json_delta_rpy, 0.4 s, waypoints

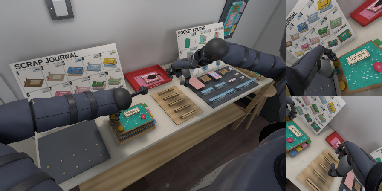R 488 -215 173, 0 0 -100, 97 26 -1, 24, tips 17 20 106, 17 74 108, 7 44 74, -10 40 66, -22 39 60. L 510 84 80, 0 -1 -100, -100 -9 0, 32, tips 15 -23 125, 24 -70 125, 7 -70 125, -10 -40 66, -22 -39 60. Base. Camera 106 206 598, 61 -39 -69, -50 -86 6

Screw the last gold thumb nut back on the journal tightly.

{"right": {"position": {"x": 0.2, "y": 0.1, "z": 0.0}, "index": {"index_x": 0.0, "index_y": 0.0, "index_z": -0.1}, "middle": {"middle_x": 0.0, "middle_y": 0.0, "middle_z": 0.1}, "ring": {"ring_x": 0.0, "ring_y": 0.0, "ring_z": 0.2}, "little": {"little_x": 1.0, "little_y": -0.1, "little_z": 0.1}}, "left": {"position": {"x": 0.5, "y": 0.2, "z": -0.3}, "rotation": {"roll": 0.8, "pitch": -0.1, "yaw": 51.4}, "grip": 0.32, "thumb": {"thumb_x": 0.0, "thumb_y": -0.4, "thumb_z": -0.9}, "index": {"index_x": 0.0, "index_y": 0.7, "index_z": 0.0}, "middle": {"middle_x": 0.0, "middle_y": 0.3, "middle_z": -0.2}, "ring": {"ring_x": 0.0, "ring_y": 0.0, "ring_z": -0.2}, "little": {"little_x": 0.3, "little_y": 0.0, "little_z": 0.1}}, "base": {"forward": 0.0, "left": -0.1, "turn_left": 0.0}}
